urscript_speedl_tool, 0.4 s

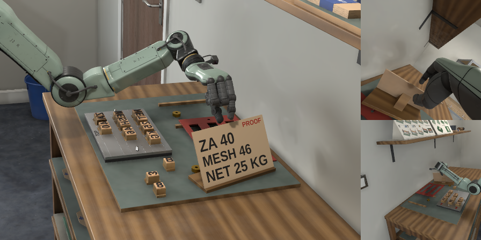R 153 648 1491, 27 85 -45, 41 -52 -75, 20, tips 19 29 149, 20 84 150, 8 52 89, -13 48 79. Base. Camera 819, 2 41 91, 100 -5 0

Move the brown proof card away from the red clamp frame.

speedl(in_tool([0.006, 0.015, 0.006, 0.02, 0.06, -0.07]), a=5)
rq_move(211)
set_thumb([0.000, 0.000, 0.000])
set_index([0.000, 0.000, 0.000])
set_middle([0.000, 0.000, 0.000])
set_ring([0.000, 0.000, 0.000])
set_base([0.000, 0.000, 0.000])
